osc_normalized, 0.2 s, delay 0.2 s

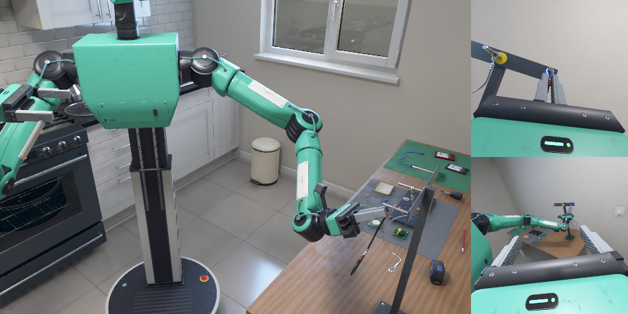R 499 -108 1474, 4 100 -7, 100 -4 -9, 110. L 695 641 1250, 52 64 56, 69 -70 16, 7. Camera 1357 222 1769, -88 9 -47, 11 99 0

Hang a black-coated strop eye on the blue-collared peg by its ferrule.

[0.000, 0.000, 0.000, 0.000, 0.000, 0.000, -1.00, 0.028, 0.021, 0.002, 0.000, 0.000, 0.000, 1.00]
